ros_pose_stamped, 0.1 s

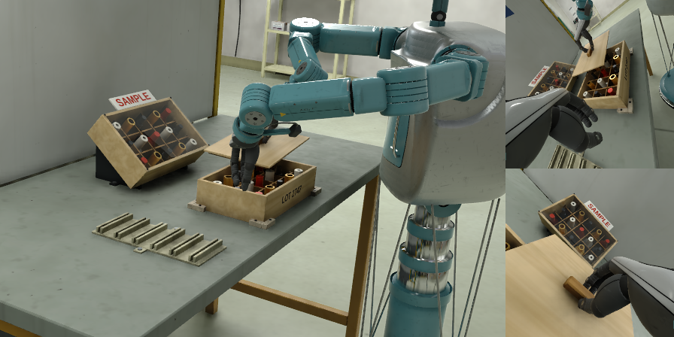R 482 -74 129, 7 -6 -100, 90 -43 9, 13, tips 15 34 124, 23 62 125, 6 63 125. L 541 322 132, 0 0 -100, -26 97 0, 19, tips 15 -30 124, 24 -64 126, 6 -64 125. Base. Camera 613 1779 628, -6 -95 -30, -100 4 8
right_pose: {position: {x: 0.4824, y: -0.0741, z: 0.1287}, orientation: {x: 0.846, y: 0.531, z: 0.014, w: 0.043}}
right_gripper: {position: 0.0135}
right_thumb: {thumb_x: 0.0149, thumb_y: 0.0340, thumb_z: 0.1244}
right_index: {index_x: 0.0231, index_y: 0.0623, index_z: 0.1253}
right_middle: {middle_x: 0.0059, middle_y: 0.0626, middle_z: 0.1249}
left_pose: {position: {x: 0.5410, y: 0.3219, z: 0.1322}, orientation: {x: 0.130, y: -0.992, z: 0.000, w: 0.001}}
left_gripper: {position: 0.0188}
left_thumb: {thumb_x: 0.0150, thumb_y: -0.0301, thumb_z: 0.1240}
left_index: {index_x: 0.0239, index_y: -0.0638, index_z: 0.1257}
left_middle: {middle_x: 0.0064, middle_y: -0.0640, middle_z: 0.1251}
base: {forward: 0.0000, left: 0.0000, turn_left: 0.000}

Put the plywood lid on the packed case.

right_pose: {position: {x: 0.4843, y: -0.0196, z: 0.1317}, orientation: {x: 0.853, y: 0.519, z: 0.017, w: 0.049}}
right_gripper: {position: 0.0000}
right_thumb: {thumb_x: 0.0173, thumb_y: 0.0553, thumb_z: 0.1167}
right_index: {index_x: 0.0216, index_y: 0.0512, index_z: 0.1214}
right_middle: {middle_x: 0.0062, middle_y: 0.0544, middle_z: 0.1213}
left_pose: {position: {x: 0.5406, y: 0.3219, z: 0.1325}, orientation: {x: 0.129, y: -0.992, z: 0.000, w: 0.001}}
left_gripper: {position: 0.0189}
left_thumb: {thumb_x: 0.0150, thumb_y: -0.0299, thumb_z: 0.1240}
left_middle: {middle_x: 0.0063, middle_y: -0.0641, middle_z: 0.1251}
